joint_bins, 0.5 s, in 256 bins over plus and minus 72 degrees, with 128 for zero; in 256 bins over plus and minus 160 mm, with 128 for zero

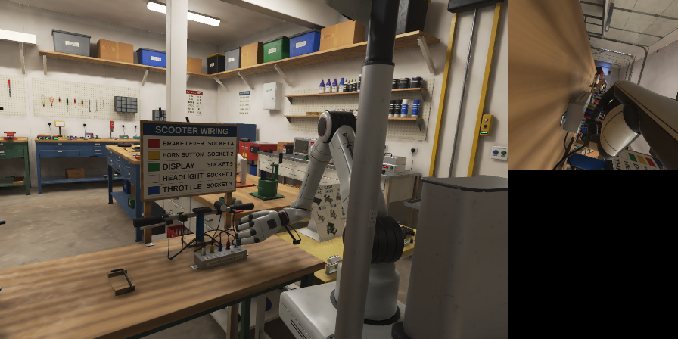R joints 9 34 117 -76 -96 -12, 561 188 62, 58 70 -42, -73 67 11, 0, tips 24 52 155, 26 79 157, 9 63 91, -14 60 82, -31 59 74. Torso joints 512. Camera -478 556 522, 91 -38 -16, -38 -92 5

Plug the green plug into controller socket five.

128 129 128 128 128 127 0 129 136 123 130 120 122 128 128 127 128 128 127 127 129 127 128
